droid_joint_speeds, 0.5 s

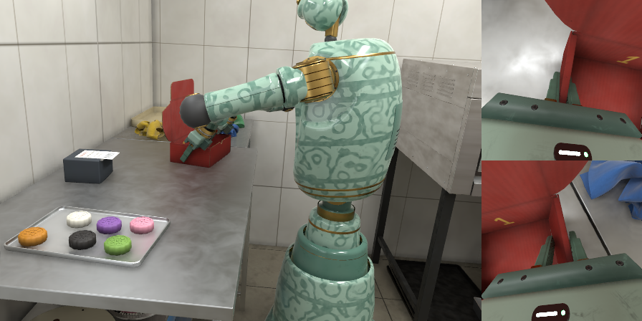R joints 65 31 -74 108 59 -103 98, 552 -118 43, 59 -2 -81, 6 -100 7, 30. L joints 81 27 -96 105 65 -97 119, 540 94 24, 55 6 -83, 7 -100 -3, 9. Torso joints 291. Base. Camera -152 1270 445, 36 -89 -30, -92 -39 5

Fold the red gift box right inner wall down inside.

[-0.03, 0.06, 0.03, 0.02, -0.03, 0.11, -0.04, 0.84, 0.00, 0.00, 0.00, 0.00, 0.00, 0.00, 0.00, 1.00, 0.000, 0.000, 0.000, 0.000]
